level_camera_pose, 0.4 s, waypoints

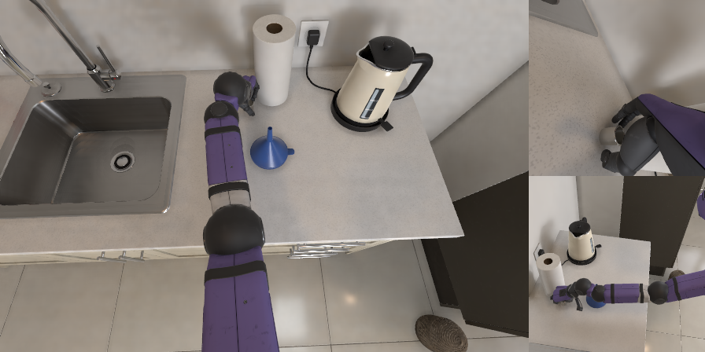R -47 602 516, 33 94 9, -24 -1 97, 47, tips 15 17 122, 24 78 123, 6 78 123, -9 31 78, -18 32 70. Base. Camera 626, 0 92 40, 100 0 0
R488651379533594509476499597047t500500500i500500500m500500500r500500500l500500500 B500500500

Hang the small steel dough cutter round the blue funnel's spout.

R488651379533594509476499597016t500516500i500482499m500483500l501500500
